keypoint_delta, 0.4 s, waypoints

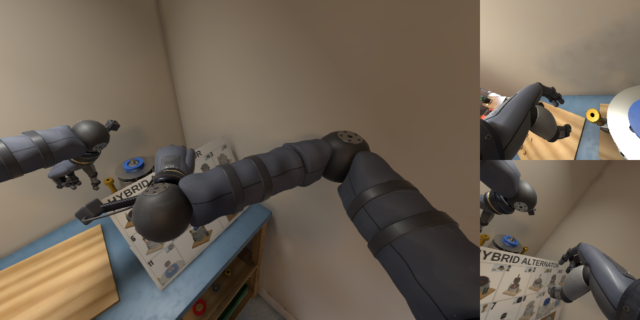R -156 302 345, -12 82 56, -18 -57 80, 32, tips 15 14 124, 15 79 126, 6 44 74, -10 40 66, -21 39 59. L -467 407 413, -9 100 1, 99 9 -8, 45, tips 15 -17 124, 23 -76 125, 6 -78 125, -10 -40 66, -21 -40 59. Base. Camera 616, 0 60 80, 100 0 0

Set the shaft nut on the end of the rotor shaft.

R501500500497497503499502496t500500500i500501500m500500500r500500500l500500499 L448532424492498507505500489t500494500i500503500m500504500r500500499l499500500 B500500500
